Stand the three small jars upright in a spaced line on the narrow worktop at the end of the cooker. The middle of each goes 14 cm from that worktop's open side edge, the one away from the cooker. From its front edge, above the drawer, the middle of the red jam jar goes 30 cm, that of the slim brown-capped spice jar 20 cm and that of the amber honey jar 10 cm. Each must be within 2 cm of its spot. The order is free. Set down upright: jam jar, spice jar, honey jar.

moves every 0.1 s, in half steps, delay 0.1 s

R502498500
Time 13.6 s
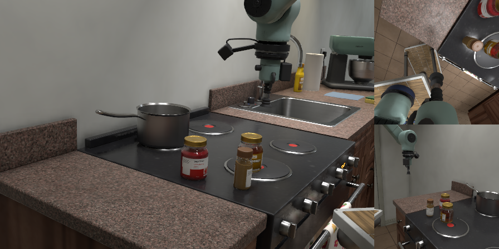C515 R544541454500600500482500598040e602437403

R502506516500508500500
R500518540500518500500
R498530564500526502500
R496540584500532502500
R496544594500536500500
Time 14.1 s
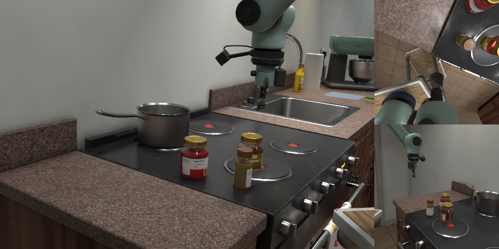C515 R544547468500600500501500600040e591439411

R496546596500536500500
R498542586502532500500
R500534570502530500500
R500520542500520500500
R502506516500508500500
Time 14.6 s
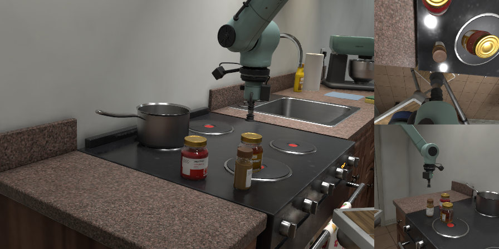C515 R542558488500600499529501596040e577447426

R502498502
hold
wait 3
R504494496
hold
hold
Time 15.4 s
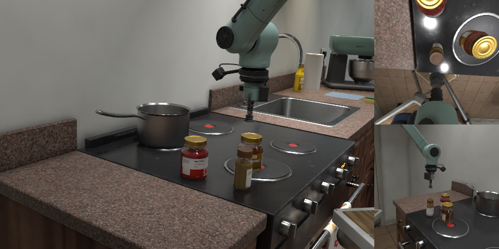C515 R543557489500600500529500596040e577447426

hold
R500532498
R500564498500500500460
R500574500
R500568500
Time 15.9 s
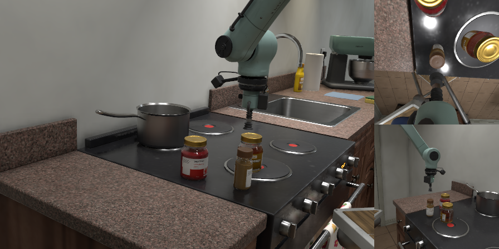C515 R542567489500600499529500596040e571451431

R500552500
R502532498
R502514498
R502502498
R502486498
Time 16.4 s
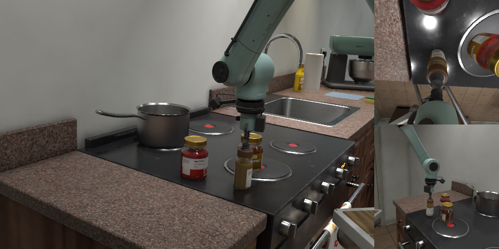C515 R542576489500600500529500596000e567455435

R502464498
R502442500
R502436498
R502458498
R502484498
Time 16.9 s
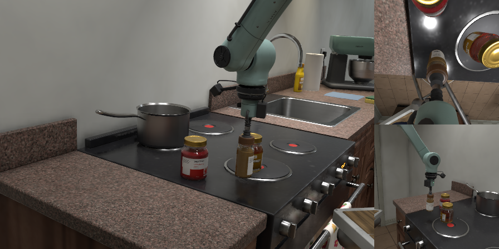C515 R542565489500600499529500596000e573450429

hold
hold
R482494484
R458490470
R438488456
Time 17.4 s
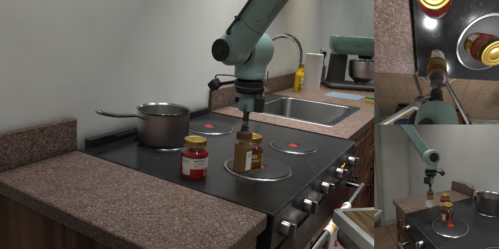C515 R537564486500600499529500596000e571450427

R426488448
R418490442
R418492442
R418494444
R418498444
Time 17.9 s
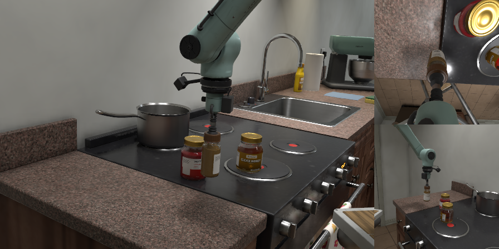C515 R515562471501600500529500596000e564451420

R418502444
R420508444
R428520448
R438532456
R462538472
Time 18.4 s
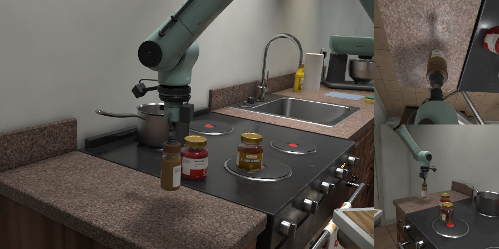C515 R494568456501600500529500596000e552458415

R484538486
R496532494
R500522498502500502530
hold
hold
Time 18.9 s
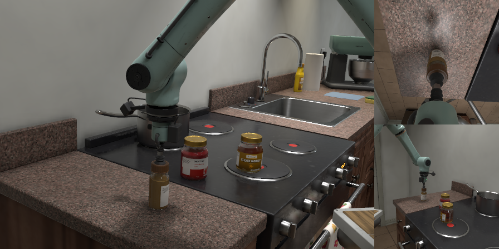C515 R491576455500600500529500596000e547462415

hold
hold
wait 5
R504498502
hold
hold
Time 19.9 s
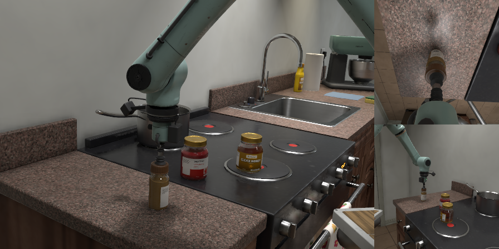C515 R491576455500600500529500596040e547461415

hold
R504472500500502500500
R504448504500504500500
R510432516500504500500
R518428532500506500500
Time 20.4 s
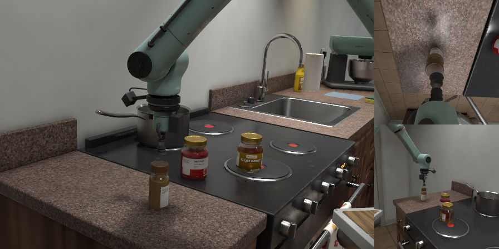C515 R492566457500600500531500595040e552458414

R526440554500506500500
R534458572500506500500
R538474582500506500500
R540488586500506500500
R540498586500506500500
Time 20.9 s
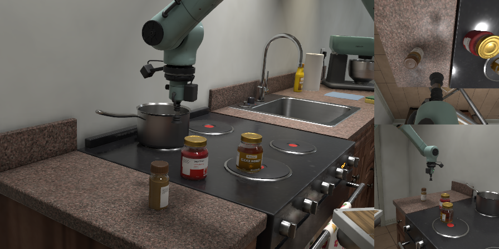C515 R501557477500600500537500593040e558456422

R540498586500506500500
R542498586500506500500
R540500584500506500500
R534500570500506500500
R526500552502506500500
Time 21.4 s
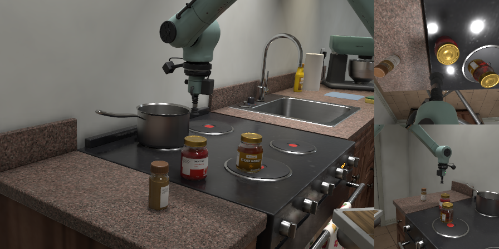C515 R511557499500600499542501591040e558460434

R516498528
hold
hold
hold
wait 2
R500496496
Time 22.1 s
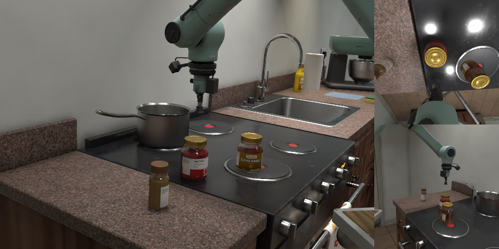C515 R513557503500600500544500590040e558460436

hold
hold
hold
R500530500
R498562500500500500460
R498574500
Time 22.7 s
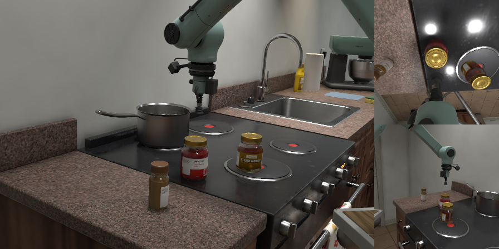C515 R512562503500600500544500590040e555463438

R500566500
R502550500
R502530498
R502514498
R502504498
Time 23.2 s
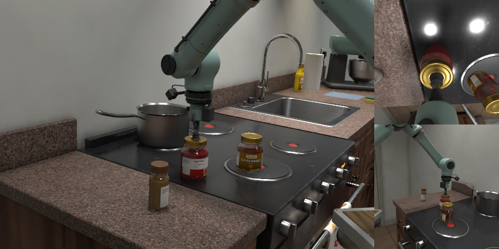C515 R511576504500600500544500590000e551469441

R502486498
R502464498
R502440500
R502430498
R502450498
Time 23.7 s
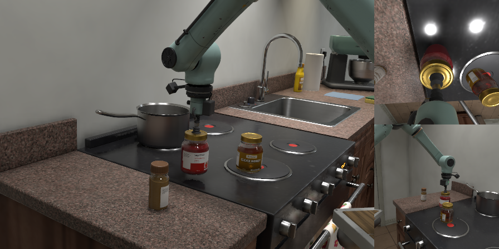C515 R511568503500600500544500590000e555464438

R502480500
hold
hold
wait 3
R502494500
hold
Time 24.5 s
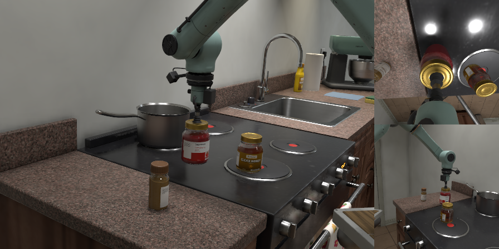C515 R511564504500600500544500590000e555464438

hold
R502496500
hold
R490492490
R472486472
R450484454
R434486440
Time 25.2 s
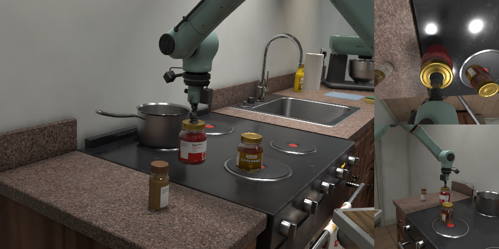C515 R507563500500600500544500590000e553464435

R424490432
R422492430
R422496430
R420500432
R426510434
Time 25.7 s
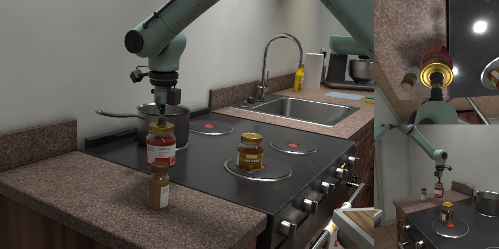C515 R485562481500600500544500590000e544467425

R432522438
R448534454
R472540474
R492536490
R500526496
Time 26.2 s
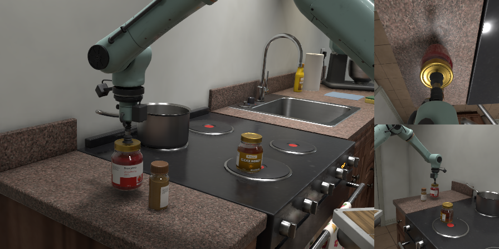C515 R471572469500600500544500590000e536475422

R502516500500500502530
R502504500
R502500500
hold
hold
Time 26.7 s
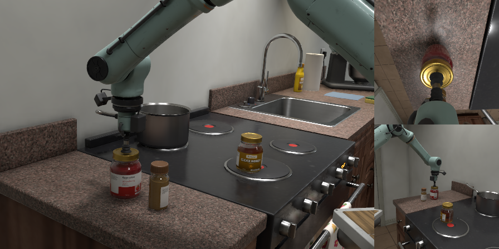C515 R471575469500600500544500590040e535475422

R504496498
hold
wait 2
R504472500
R508444502
R524428512
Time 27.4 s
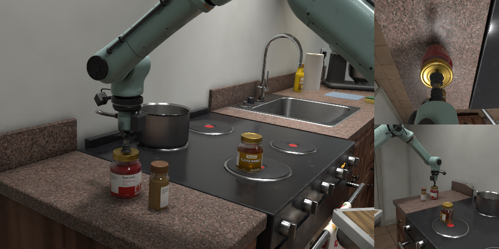C515 R471571470499600500544500590040e538473421

R542428522
R564444536
R578462546
R588478550
R590490550
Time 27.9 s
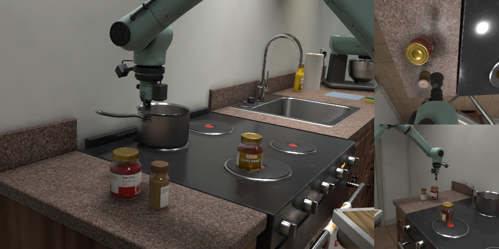C515 R486557479499600500544500590040e550462424

R592498552
R592500552
R590498552
R590498552
R590498554
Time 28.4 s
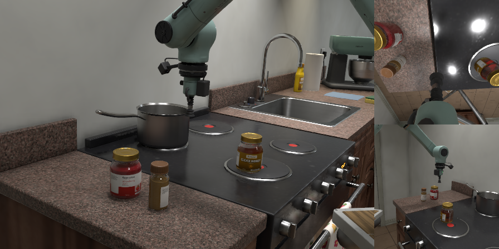C515 R511557493499600500544500590040e560457430

R592498552
R592498552
R592498552
R590500552
R588500548e534498534
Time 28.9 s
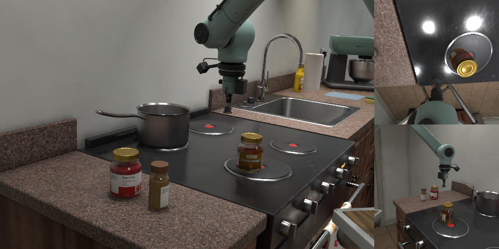C515 R536557508499600500544500590040e569455438

R574498540
R558498532
R532498518
hold
hold
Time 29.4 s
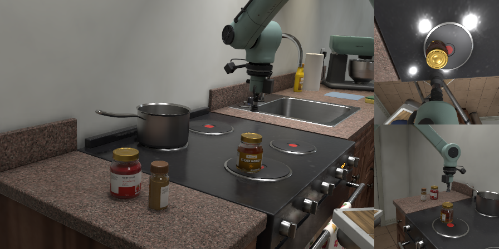C515 R550558517499600500544500590040e574455443

R502530498
R502562498500500500460
R500570500
R500564498
R502548498
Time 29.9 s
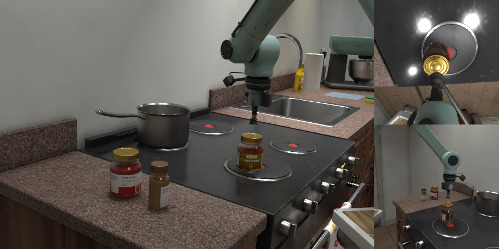C515 R550570518500600500544500590000e570461449

R502530498
R502514498
R502506498
R502488496
R502466498
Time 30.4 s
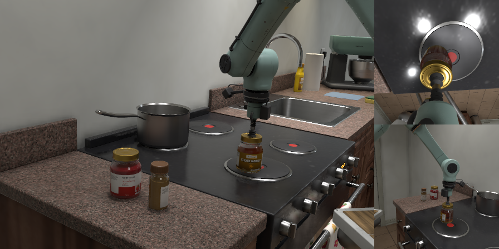C515 R550575517500600500544500590000e569462450

R502440500
R502430500
R502452498
hold
hold
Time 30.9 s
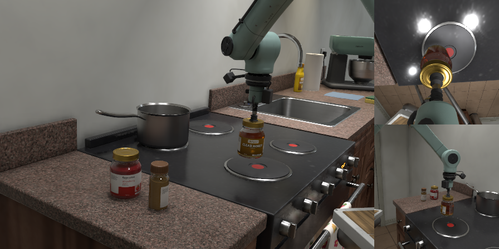C515 R550564517500600500544500590000e572458446

hold
hold
R490490476
R476488450
R466488426
R460488414
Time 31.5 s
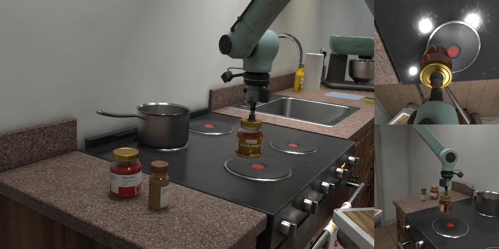C515 R546563510500600500544500590000e571455439

R456490406
R456492406
R456492406
R456494406
R456494406
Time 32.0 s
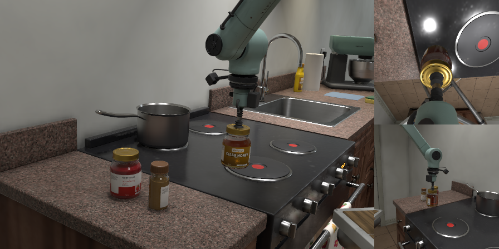C515 R534562485500600500544500590000e570449424

R456494408
R456496406
R456500406
R456504408
R458510410
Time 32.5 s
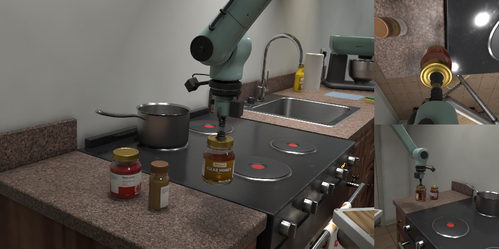C515 R521563459500600500544500590000e569447411

R462524418
R466536430
R478540454
R492540478
R500532494
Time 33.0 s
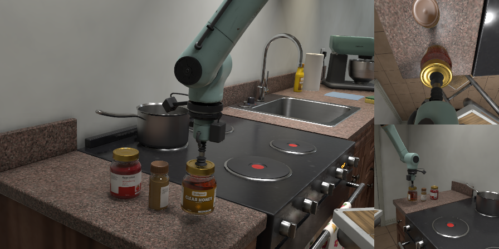C515 R512572441500600500544500590000e560451406

R502522498500500500530
R502508500
hold
hold
hold
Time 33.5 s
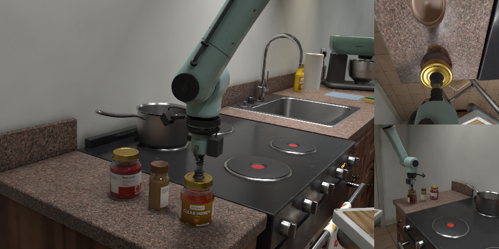C515 R512577440500600500544500590040e558452406

hold
hold
R504474500
R506448498
R516426494
R528416488
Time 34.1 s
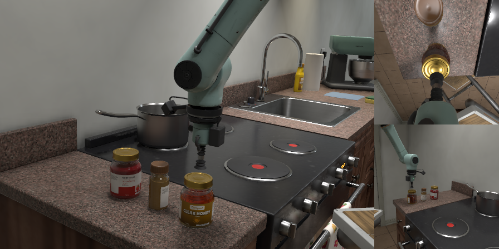C515 R513567440500600500544500590040e566448404

R544418480
R552428476
R550444480
R540462484
R524478490
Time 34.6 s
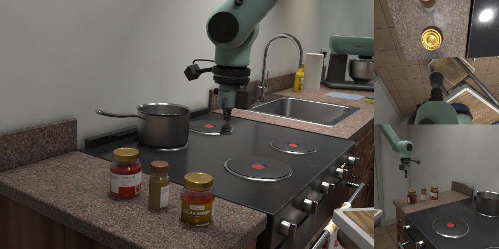C515 R525550435499600500544500590040e588439400

hold
hold
hold
hold
hold
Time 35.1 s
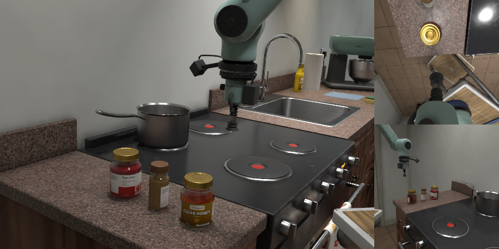C515 R526549435500600500544500590040e589439400

hold
hold
hold
hold
hold
